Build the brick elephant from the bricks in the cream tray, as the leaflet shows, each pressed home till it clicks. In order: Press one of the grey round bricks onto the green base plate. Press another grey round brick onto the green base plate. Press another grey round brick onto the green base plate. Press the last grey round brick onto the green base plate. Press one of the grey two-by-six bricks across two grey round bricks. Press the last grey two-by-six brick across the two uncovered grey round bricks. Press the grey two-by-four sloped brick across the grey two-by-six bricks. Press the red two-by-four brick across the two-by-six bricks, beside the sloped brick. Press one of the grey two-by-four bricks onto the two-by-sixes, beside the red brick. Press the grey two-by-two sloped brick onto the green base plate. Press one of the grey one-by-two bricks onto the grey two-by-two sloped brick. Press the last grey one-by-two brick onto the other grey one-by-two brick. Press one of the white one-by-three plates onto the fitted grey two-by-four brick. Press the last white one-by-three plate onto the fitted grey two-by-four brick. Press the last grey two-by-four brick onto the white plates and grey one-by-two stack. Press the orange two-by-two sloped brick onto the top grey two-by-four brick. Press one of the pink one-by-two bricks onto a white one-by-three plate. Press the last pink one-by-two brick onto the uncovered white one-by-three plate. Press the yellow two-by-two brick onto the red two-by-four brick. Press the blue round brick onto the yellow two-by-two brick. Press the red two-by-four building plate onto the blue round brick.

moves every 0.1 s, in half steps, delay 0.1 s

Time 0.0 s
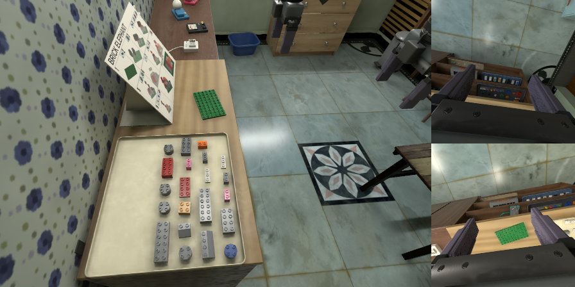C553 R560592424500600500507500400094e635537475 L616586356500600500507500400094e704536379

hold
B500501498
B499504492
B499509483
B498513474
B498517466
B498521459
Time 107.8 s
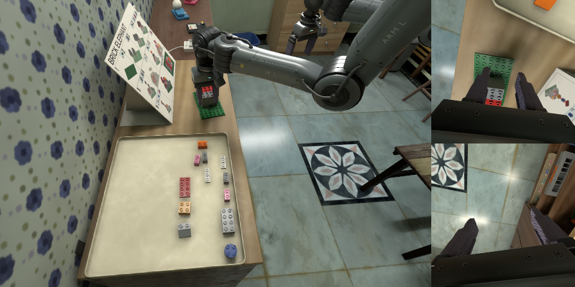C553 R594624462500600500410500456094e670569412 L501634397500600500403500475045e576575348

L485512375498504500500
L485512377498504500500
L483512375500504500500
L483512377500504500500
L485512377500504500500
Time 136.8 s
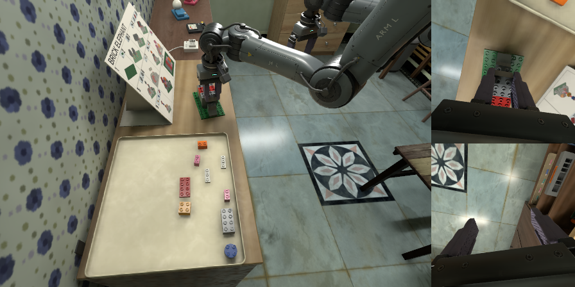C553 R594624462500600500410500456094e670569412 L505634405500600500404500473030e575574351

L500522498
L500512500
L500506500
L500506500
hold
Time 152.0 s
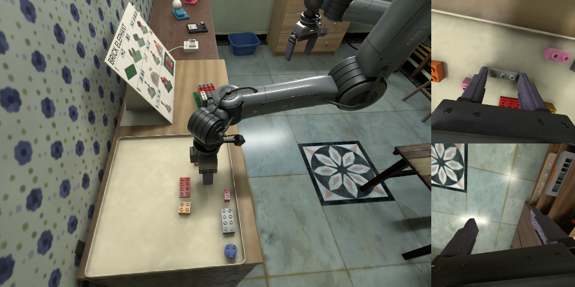C553 R594624462500600500410500456094e670569412 L502649334500600500506500400053e584575350

hold
hold
L500500500500500500460
L500500500500500500460
L500500500500500500460
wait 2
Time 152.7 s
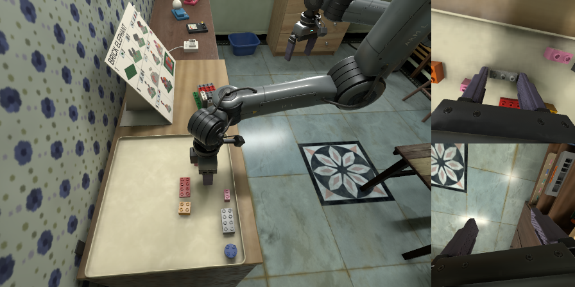C553 R594624462500600500410500456094e670569412 L502650334500600500506500400045e584575350

L500500500500500500460
hold
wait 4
L500486500
L500472504
L499458516500498500500
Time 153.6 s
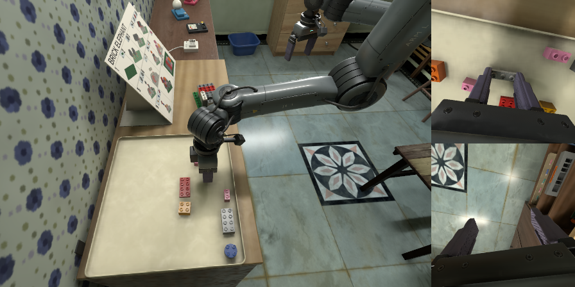C553 R594624462500600500410500456094e670569412 L502648335500600500506500400040e584575349

L503454536500496500500
L507460568500496500500
L509472596502494500500
L510476612502492500500
L510476618500492500500
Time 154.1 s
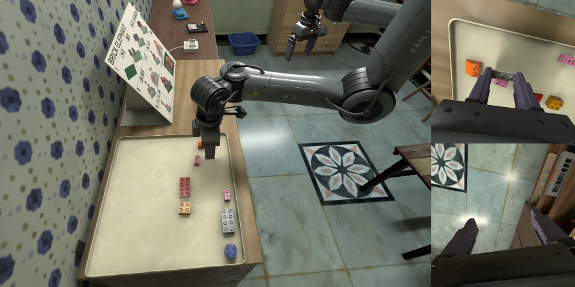C553 R595624462500600500410500456094e670569412 L504638352500600500511500401040e586576340

L510476618500492500500
L511474620502492500500
L509474620502492498500
L509476620502492498500
L508486618502492500500
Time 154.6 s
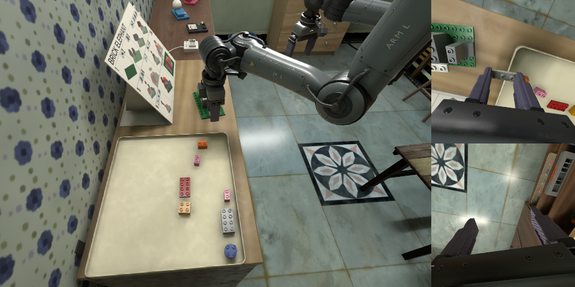C553 R595624462500600500410500456094e670569412 L507631384500600499518499402040e575575338

L510496618502492500500
L510502608500492500500
L506504590500494500500
L504504560500496500500
L504502530
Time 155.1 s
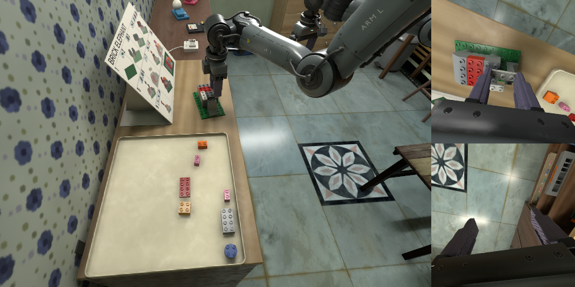C553 R594624462500600500410500456094e671569412 L509631412501600500525500403040e568572356

L501502510
L500500502
hold
hold
hold
hold
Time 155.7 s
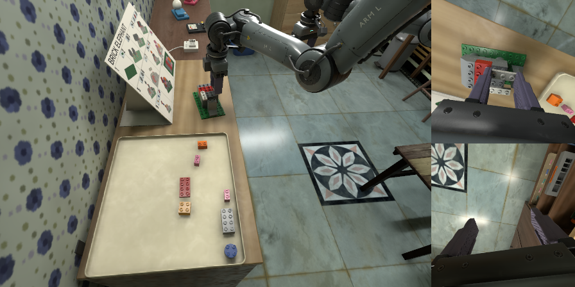C553 R594624462500600500410500456094e670569412 L509631415500600500525500403040e568571360

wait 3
L500510500
L500520500500498500500
L502516500
L502510500
L500506500
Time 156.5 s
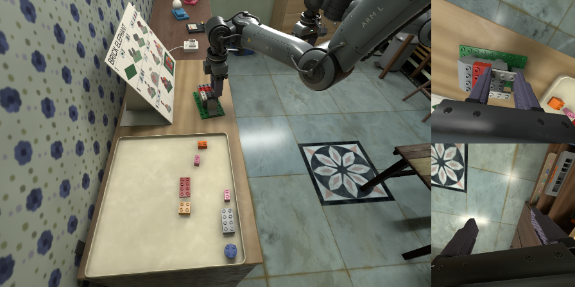C553 R595624462500600500410500456094e670569412 L509634415500600500526500404040e570571362

L500506500
hold
L500504500
hold
hold
L500506500
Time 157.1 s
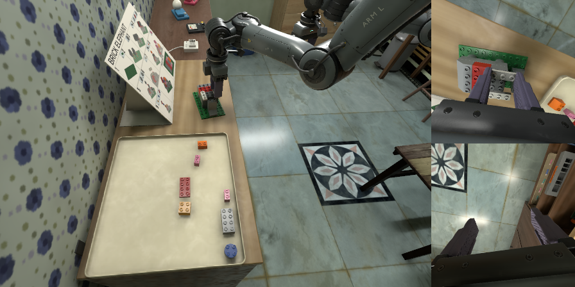C553 R594624462500600500410500456094e670569412 L509635415500600500526500404040e571571363

L502510498
L502510498
L502510498
L502508500
L502504500
L502502500
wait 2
L500500500500500500511
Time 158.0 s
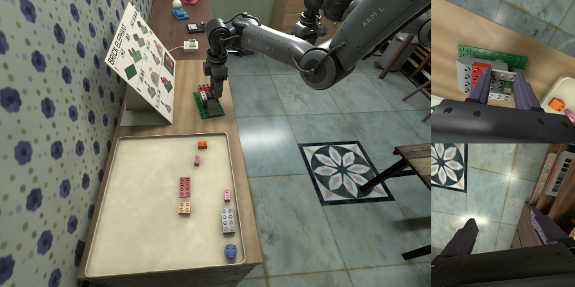C553 R594624462500600500410500456094e670569412 L509635415500600500526500404040e571571363

hold
hold
hold
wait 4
L501492490500500500527
L502484474500502500500
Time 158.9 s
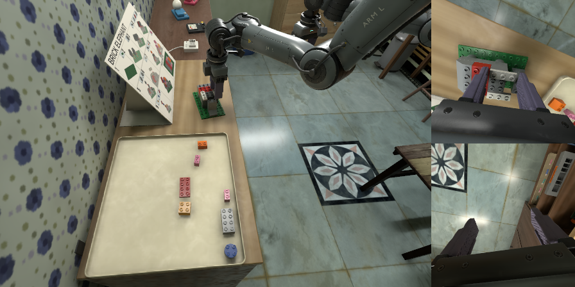C553 R594624462500600500410500456094e670569412 L509635415500600500526500404051e571571363

L504484438500504500500
L505490403500504500500
L507500379500506500500
L509508371500506500500
L509514369500506500500
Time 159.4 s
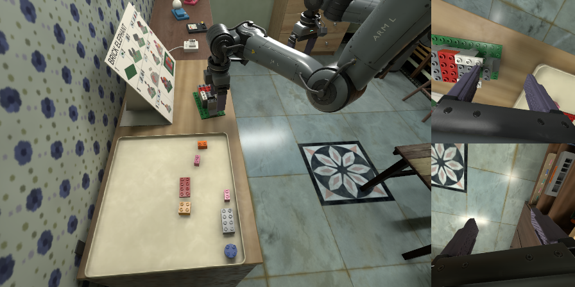C553 R594624462500600500410500456094e670569412 L510632395500600500523500403078e573575344

L509516369500506500500
L507516369500506500500
L507518369500506500500
L507518369498506500500
L509518369498506500500
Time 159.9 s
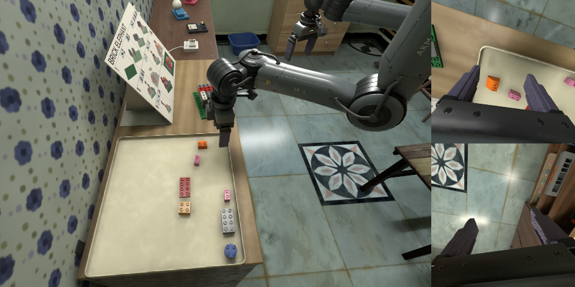C553 R594624462500600500410500456094e670569412 L512636359500600501517501401078e592576335

L507516369498506500500
L507516371498506500500
L507518369498506500500
L509518373500506500500
L507516379500506500500
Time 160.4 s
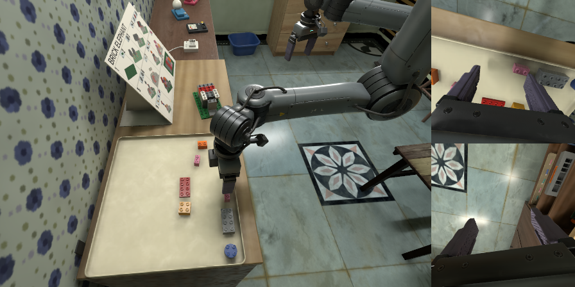C553 R595624462500600500410500456094e670569412 L515641319500600500511500401078e596575345

L504514395500506500500
L501510430
L499506464
L499502488
L500500496498500500500
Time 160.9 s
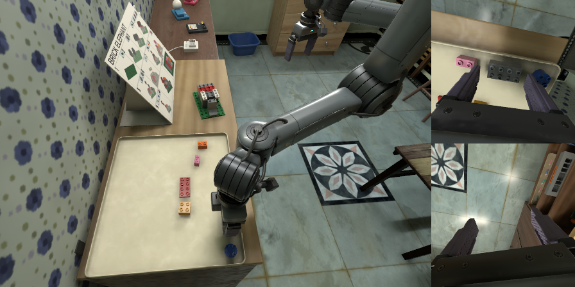C553 R594624462500600500410500456094e671569412 L516644299500600501507501400078e590576345

hold
hold
L498508502
L498516502
L498524502e481498517
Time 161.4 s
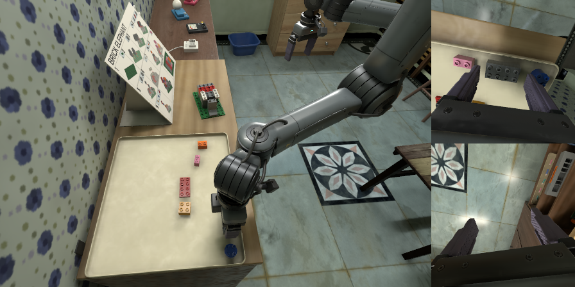C553 R594624462500600500410500456094e670569412 L516644298500600500507500400078e589576345

L500528502
L498522502
L500512500
hold
L500502500
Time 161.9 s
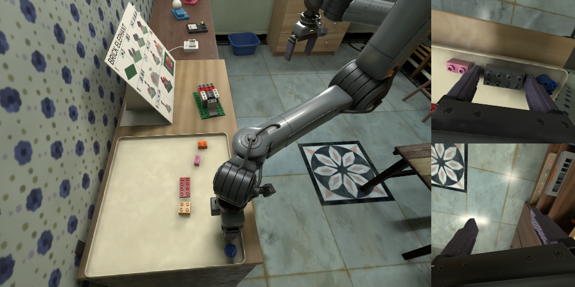C553 R595624462500600500410500456094e670569412 L516650298500600500507500400078e586575348

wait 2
L500500500500500500460
L500500500500500500460
L500500500500500500460
hold
L500500500500500500460
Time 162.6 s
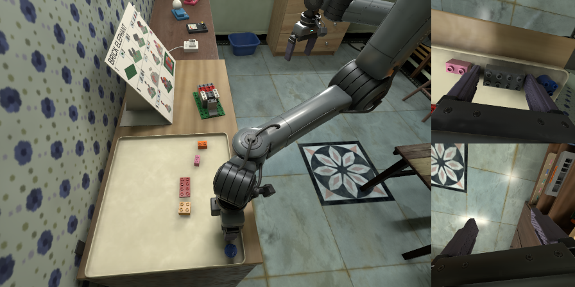C553 R594624462500600500410500456094e670569412 L516650299500600500507500400073e586575348

L500500500500500500490
L500500500500500500490
L500500500500500500490
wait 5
L500484500
L500468504
L497460520500498500500
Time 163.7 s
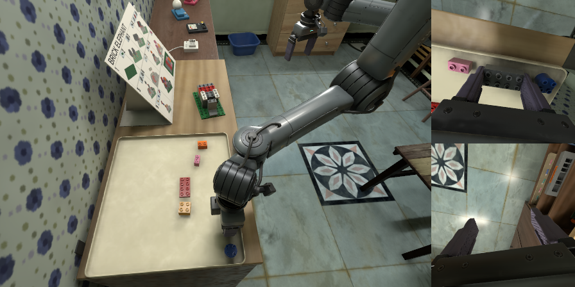C553 R594624462500600500410500456094e670569412 L516648299500600500507500400062e586575347

L495460542
L491468577500496500500
L489478603500494500500
L489484619502494500500
L487484621502494500500
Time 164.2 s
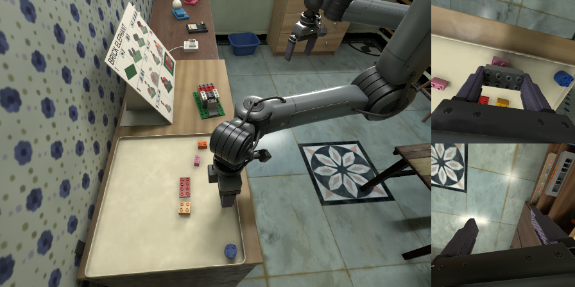C553 R595624462500600500410500456094e670569412 L514639318500600499511499401062e595575342

L487484623502494500500
L485484623502494500500
L485482623502494500500
L485482623500494500500
L485482623500494500500e437502490
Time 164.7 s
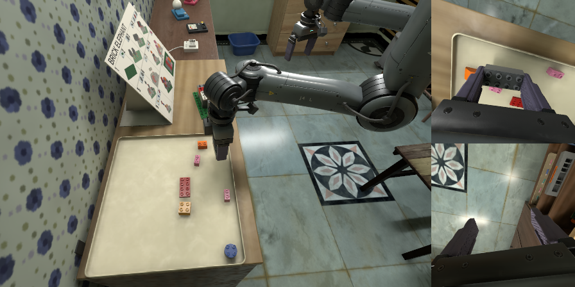C553 R594624462500600500410500456094e670569412 L511635352500600500517500401062e593575334

L483482626502494500500e431500511
L483482626502494500500e432498527
L485484623502494500500e435496543
L485488623502494500500e444494562
L485494621500494500500
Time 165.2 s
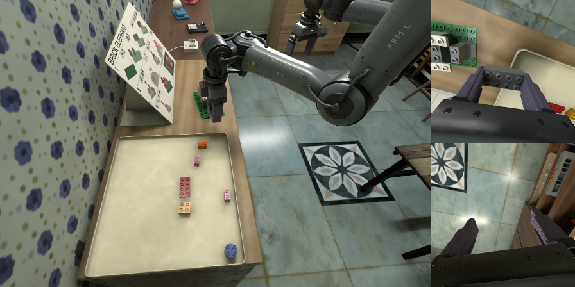C553 R594624462500600500410500456094e671569412 L506630389500600500523500403062e572575341

L486500613500494500500
L489504597
L495504565502498502500
L498504532
L499502510
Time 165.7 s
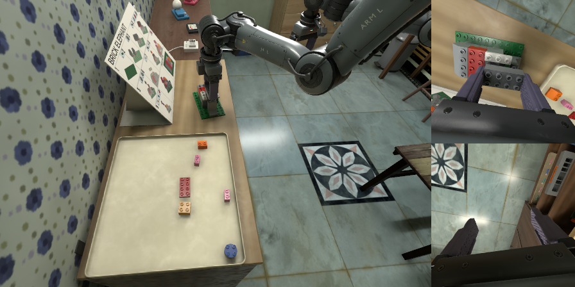C553 R594624462500600500410500456094e671569412 L504631410500600500527500404062e567572358

hold
hold
hold
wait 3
L500508500
L500516500
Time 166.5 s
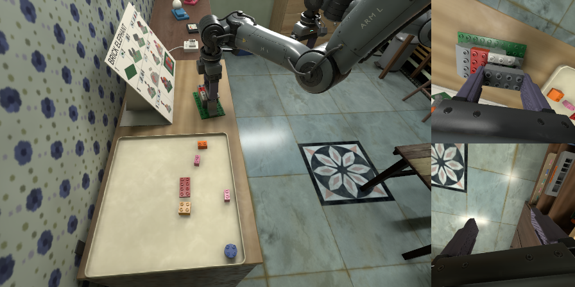C553 R594624462500600500410500456094e670569412 L504631411500600500527500404062e568571359

L500514500
L500508500
L500504500
L500502500
L498502500
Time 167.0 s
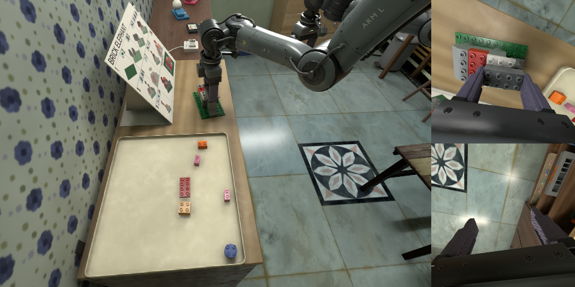C553 R594624462500600500410500456094e670569412 L504634411500600500527500404062e570571361

hold
hold
L500500500
hold
hold
L500502500
hold
L500504500
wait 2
L502512500
L502518498
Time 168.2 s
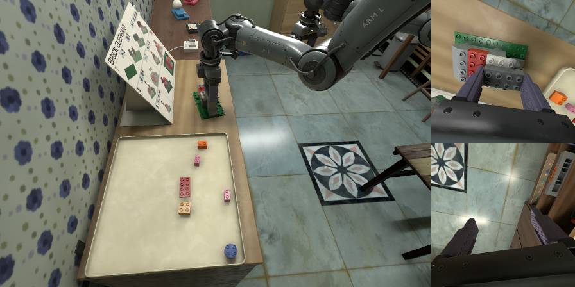C553 R594624462500600500410500456094e670569412 L504635411500600500527500404062e570571362

L504520498
L504518498
L504512498
L502508498
L502504500
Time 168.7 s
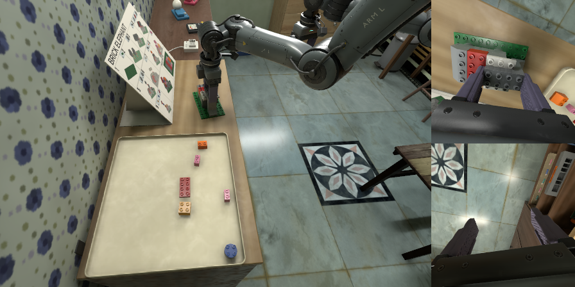C553 R594624462500600500410500456094e670569412 L504635411500600500527500404062e570571363

L502502500
hold
hold
L502502500500500500511
hold
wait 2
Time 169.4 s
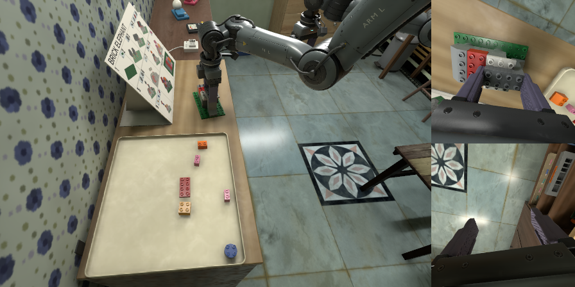C553 R594624462500600500410500456094e670569412 L504636411500600500527500404073e570571363

hold
hold
L500494500
L500482500
L498474500
L498476500
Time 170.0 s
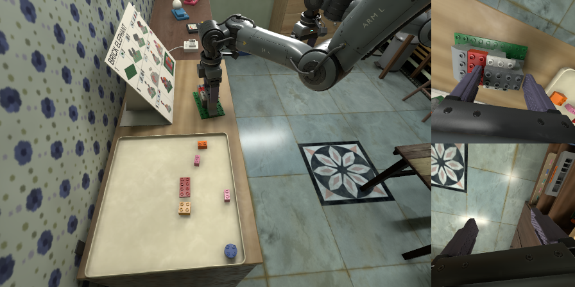C553 R595624462500600500410500456094e670569412 L504634411500600500527500404073e570571361

L500486498
hold
hold
L500500502
hold
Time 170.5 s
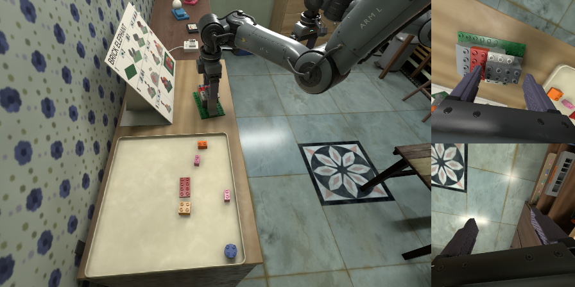C553 R594624462500600500410500456094e670569412 L504630411500600500527500404073e567571359

hold
L500498494500496500472
L499496486500488500500
L496494468500474500500
L493492452500460500500
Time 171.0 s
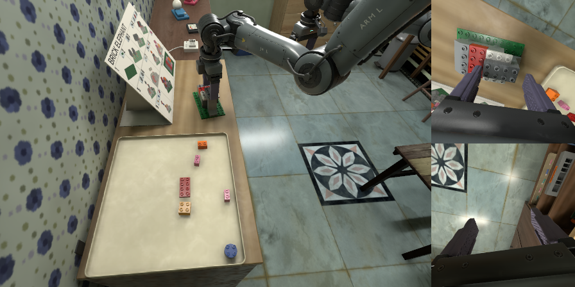C553 R595624462500600500410500456094e670569412 L504629408500600500537500407073e566572356

L492494438500448498500e497506454
L491498430500440498500e505506452
L491502426500438500500e511506455
L489506429500438500500e515506463
L489522427500436500500e525506484
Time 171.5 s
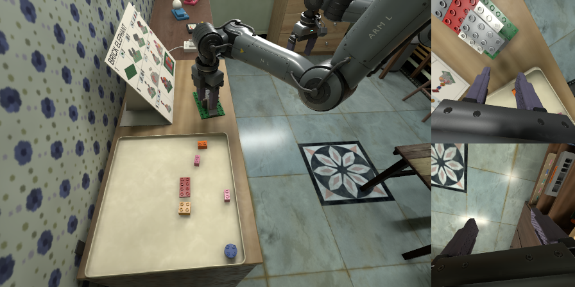C553 R594624462500600500410500456094e670569412 L501629391500600501576500435045e567573346

L489538427498438500500e533506510
L491546428498438500500e536504525
L489544431500438500500e531502538
L491542434500444500500
L492536444498454500500
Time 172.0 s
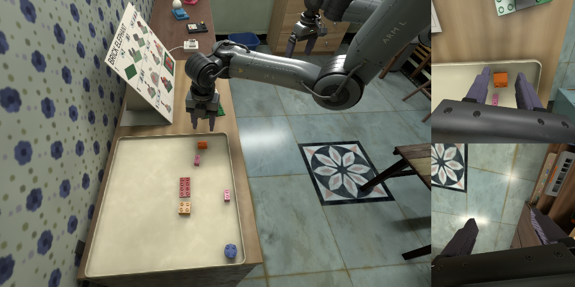C553 R595624462500600500410500456094e670569412 L498639371500600501599500490045e575574349

L495524464498470500500
L499512482500484500500
L500504494
hold
hold
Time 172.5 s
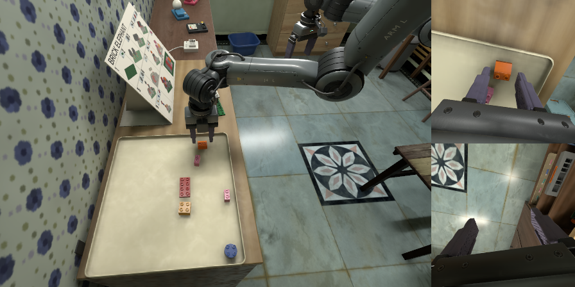C553 R595624462500600500410500456094e670569412 L498644364501600501600499510045e577574356

hold
L498506500
L498516500
L500524500
L502528502
L500522502
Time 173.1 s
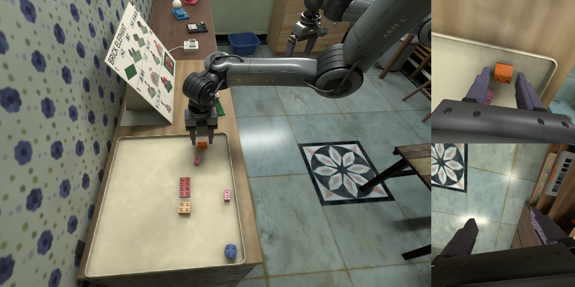C553 R594624462500600500410500456094e670569412 L497647364501600500600499510045e577573359

L500512500
L498504498498502502500
hold
L502500500500500500500
L500500500
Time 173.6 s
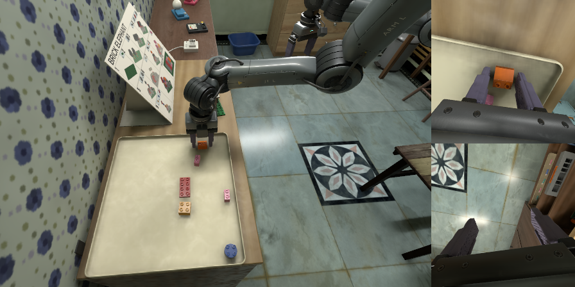C553 R594624462500600500410500456094e670569412 L497650364500600500600500509045e577573361

L500500500500500500460
L500500500500500500460
L500500500500500500460
hold
hold
L500500500500500500463
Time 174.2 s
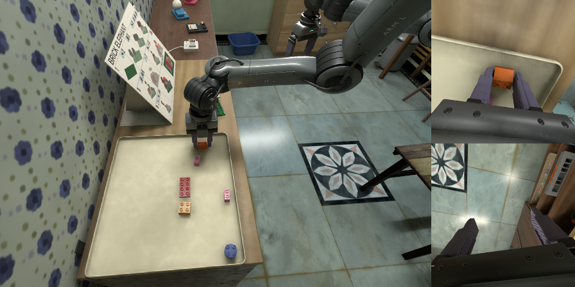C553 R594624462500600500410500456094e670569412 L497650364500600500600500509031e577572361

hold
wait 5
L500482500
L500466500500502500500
L498456504500512500500
L501456514500526500500
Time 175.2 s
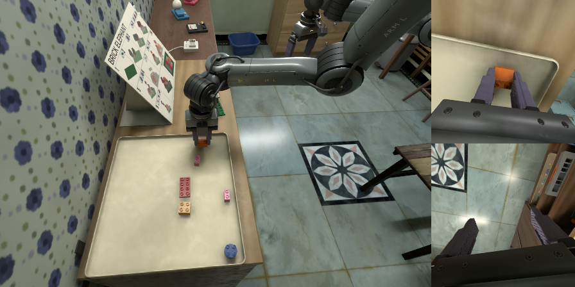C553 R595624462500600500410500456094e670569412 L497646364500600500600500508030e577573359

L506464524500544500500
L508472529500558498500
L506476534500566498500
L504474534502568500500
L506474534502568500500
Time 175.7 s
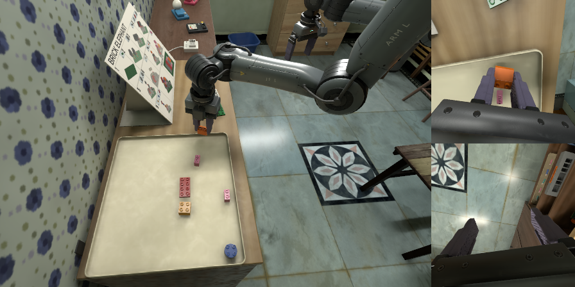C553 R594624462500600500410500456094e670569412 L498637371500600499594500465030e576575345

L506476534500568500500
L506476534500566500500
L505474536502566500500
L504474534500568500500
L506478534500568500500
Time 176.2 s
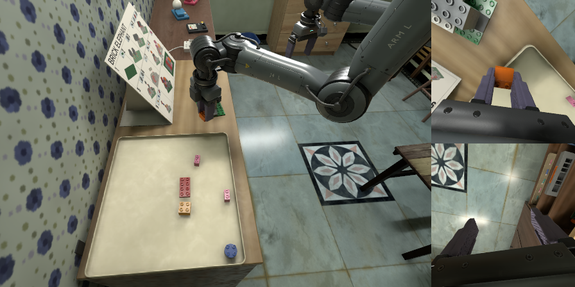C553 R594624462500600500410500456094e670569412 L500630380500600500553500415030e575575340

L506486534500566500500
L507496536500566498500
L507500536502568498500
L506500534502568500500
L506500534500566502500
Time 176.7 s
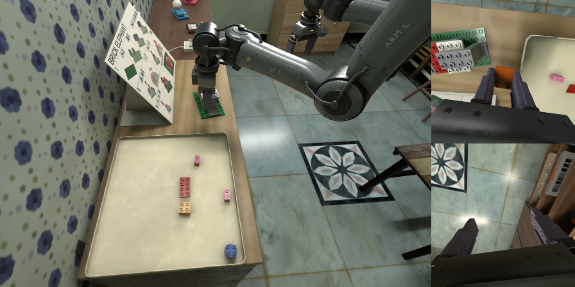C553 R594624462500600500410500456094e670569412 L502627390500600500491500400030e575575342

L506500534500566500500
L506500534500568500500
L506500534502568500500
L506502534502566500500
L504504534500566500500
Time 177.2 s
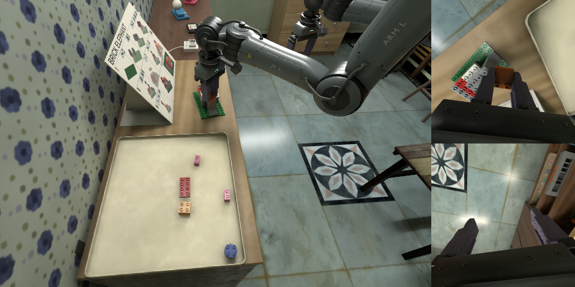C553 R594624462500600500410500456094e670569412 L504627399500600500432500426030e576575346

L504504532500562500500
L504504528500554500500
L505504518500536500500
L503502508500518500500
L500500504500508500500
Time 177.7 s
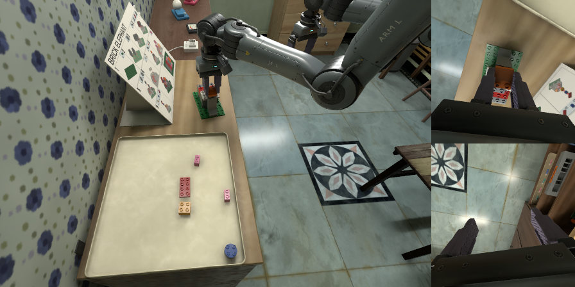C553 R594624462500600500410500456094e670569412 L505628407500600500405500470030e575574350

hold
hold
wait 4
L500504500
L500506500500498500500
L500508500
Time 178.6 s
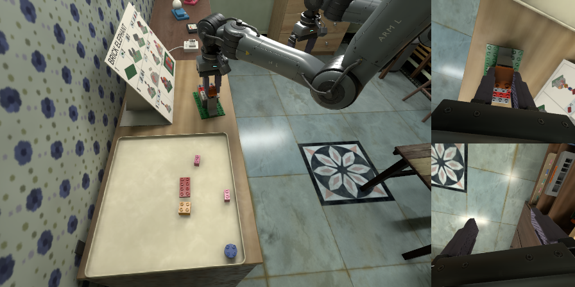C553 R594624462500600500410500456094e670569412 L505628407500600500404500474030e575574350

L500508502
L500506500
L500504500
hold
L500504500
hold
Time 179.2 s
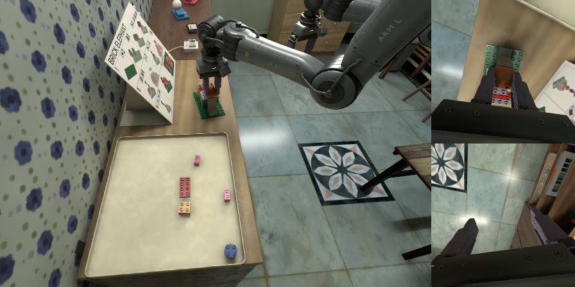C553 R594624462500600500410500456094e670569412 L505630407500600500404500473030e575574350

hold
L500510500
L502516498
L502516498
L502514498
L502510498
L502506500
L500504500
L500502500
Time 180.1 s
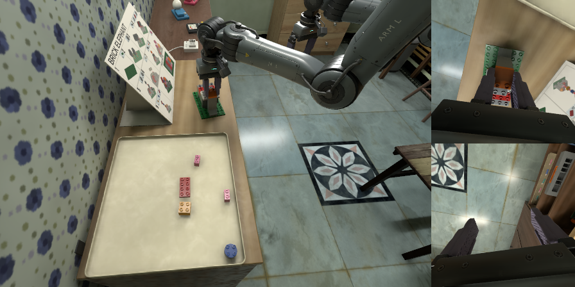C553 R594624462500600500410500456094e670569412 L505630407500600500404500473030e575574350

hold
hold
L500502500500500500515
hold
hold
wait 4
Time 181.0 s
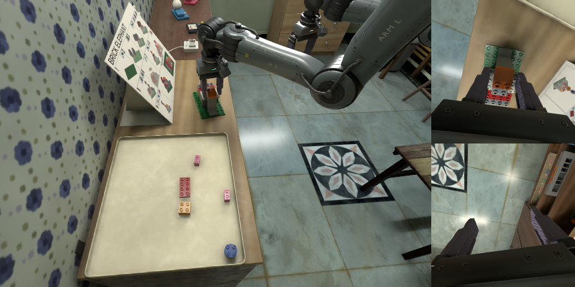C553 R594624462500600500410500456094e670569412 L505631407500600500404500473045e575574350

hold
L500482498
L500468494500498500500
L494468474500486500500
L488476451500472500500
L482494417500454500500
